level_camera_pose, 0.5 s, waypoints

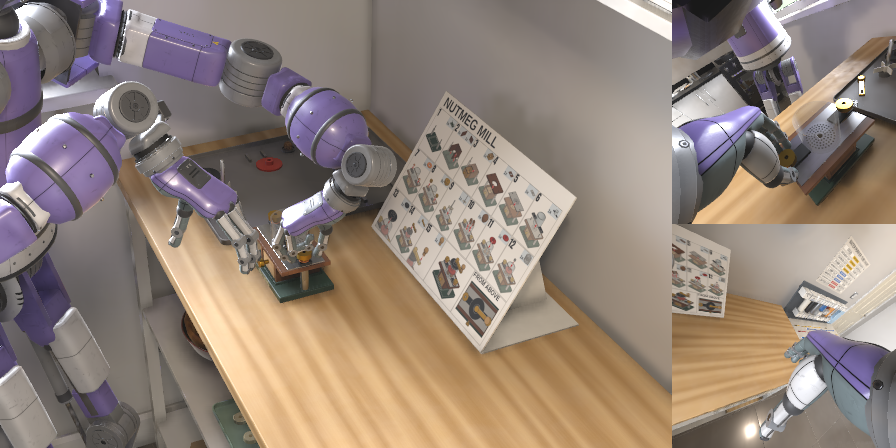R -170 805 1207, 0 100 0, 93 0 -36, 96, tips 15 -12 123, 21 106 124, 4 106 125, -13 107 122. L -58 1030 1531, -2 99 16, 99 0 11, 30, tips 17 -24 125, 24 -69 126, 6 -69 125, -10 -40 63. Base. Camera 1120, 0 54 84, 100 0 0
R458701552500600500593500464096t500500500i500500500m500500500r500500500 L485758633498599516599500511030t500500500i500500500m500500500r500500500 B500500500

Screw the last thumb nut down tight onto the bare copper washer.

L485758633492599514586500551030t499500500r500500503
